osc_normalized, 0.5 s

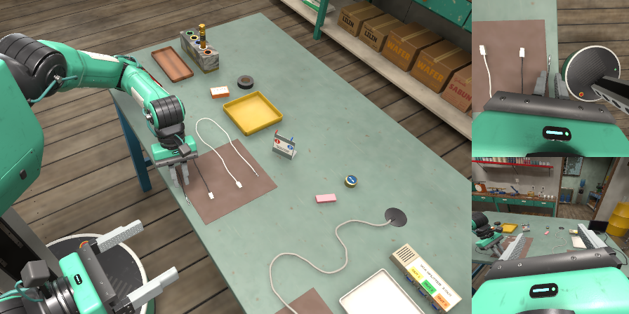R 508 1 337, 51 85 -7, 84 -48 24, 110. L 371 304 54, 23 -25 -94, -75 -67 0, 18. Camera 708 -178 869, -22 59 -78, 92 38 3

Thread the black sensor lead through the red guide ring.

[0.000, 0.000, 0.000, 0.000, 0.000, 0.000, -1.00, 0.012, -0.031, -0.064, -0.007, -0.001, -0.011, 0.68]
